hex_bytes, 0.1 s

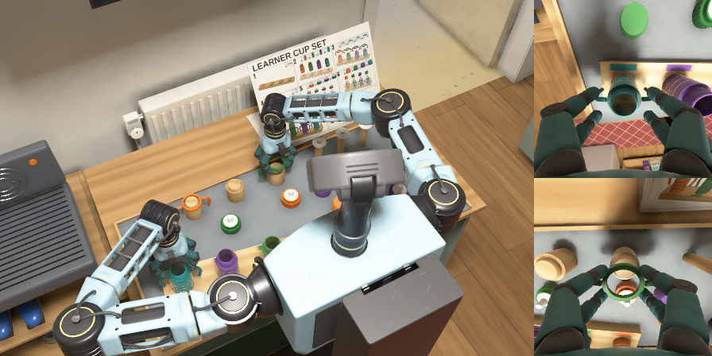R -9 1296 1007, 0 100 1, 91 0 42, 39, tips 19 -27 131, 19 28 131, -19 30 131, -19 -28 131. L -263 1262 660, 0 100 1, 96 0 29, 61, tips 19 39 131, 19 -38 131, -19 -38 131, -19 38 131. Base. Camera 1403, -2 81 59, 100 3 0

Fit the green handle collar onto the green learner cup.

70578778A7FF7FB81DC838008008008008008008008008008008008008FC7C27F47F58037E2754800800800800800800800800800800800800800800800
